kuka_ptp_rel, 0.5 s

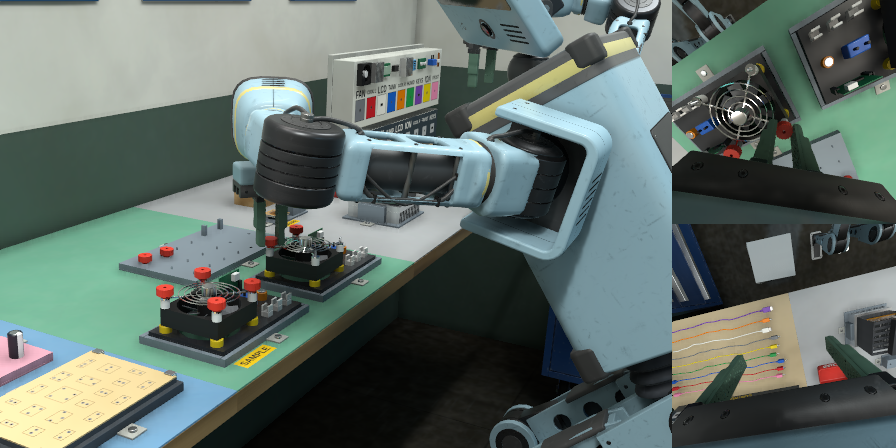R joints 45 126 4 102 128 -96 12, 376 -480 273, 0 0 -100, 0 100 0, 110. L joints 137 59 -95 117 -81 92 -163, 463 277 80, 0 0 -100, 65 76 0, 21. Torso joints 295. Base. Camera -185 1335 470, 43 -86 -28, -89 -46 4

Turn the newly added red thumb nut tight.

R: PTP_REL {A1 -0.45, A2 -0.58, A3 -0.54, A4 0.86, A5 -0.64, A6 0.86, A7 0.41}
L: PTP_REL {A1 -0.72, A2 -0.10, A3 -1.01, A4 0.00, A5 -0.82, A6 -1.05, A7 60.28}
L: GRIP(35.5)
SET_torso({t1 8.2})
